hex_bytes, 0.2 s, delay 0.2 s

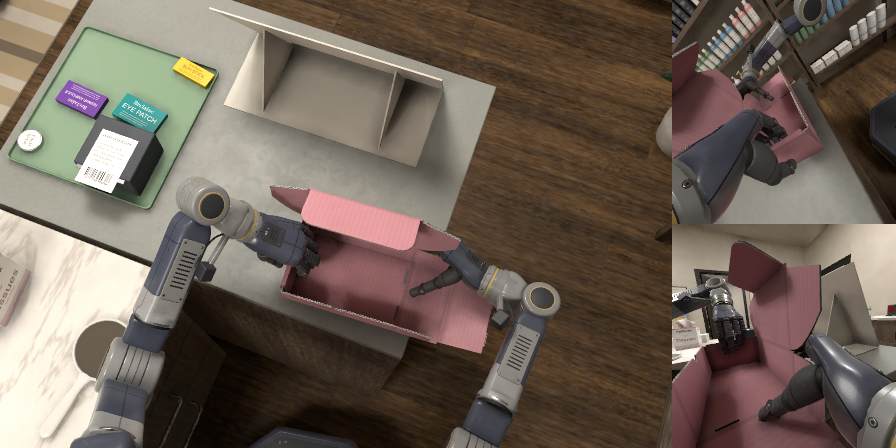R 139 1168 340, -86 51 2, -29 -53 79, 96, tips 20 -8 125, 23 101 125, 4 107 126, -13 107 122, -28 105 102. L -81 1151 333, 9 100 -2, -96 9 26, 28, tips 15 -28 124, 21 -70 125, 5 -72 124, -13 -70 121, -27 -70 109. Base. Camera 2096, 0 94 34, 100 0 0

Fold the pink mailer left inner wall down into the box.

8008008008008008000008008008008008008008008008008008008008008008008038027EA86E8167FDB0C800800800800800800800800800800800800800800800800800800
